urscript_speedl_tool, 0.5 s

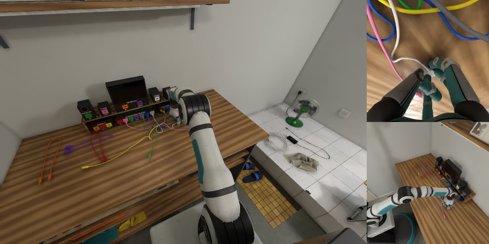R -35 714 773, 11 99 6, 89 -12 43, 33, tips 0 28 100, 17 -6 146, 14 18 148, -14 18 148, -17 -6 147. Base. Camera 735, 0 68 73, 100 0 0

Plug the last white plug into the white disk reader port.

speedl(in_tool([-0.001, 0.001, 0.001, 0.00, 0.00, 0.00]), a=5)
rq_move(241)
set_thumb([0.000, 0.000, 0.000])
set_index([0.000, 0.000, 0.000])
set_middle([-0.021, -0.018, -0.006])
set_ring([0.024, -0.019, -0.006])
set_little([0.000, 0.000, 0.000])
set_base([0.000, 0.000, 0.000])
